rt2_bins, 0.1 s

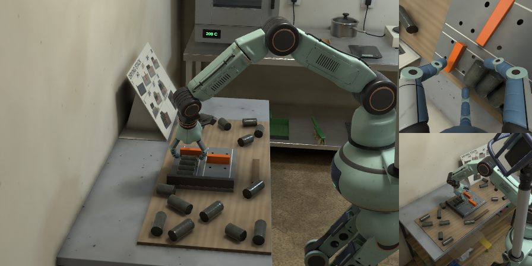R 568 19 81, 0 -43 -90, 1 90 -43, 79, tips 0 -47 146, 41 24 146, -41 24 147. Base. Camera 374 1714 993, 9 -89 -44, -99 -10 2

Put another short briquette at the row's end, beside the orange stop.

0 122 114 133 134 129 141 112 128 128 128 128 128 128 128 128 128 128 128 128
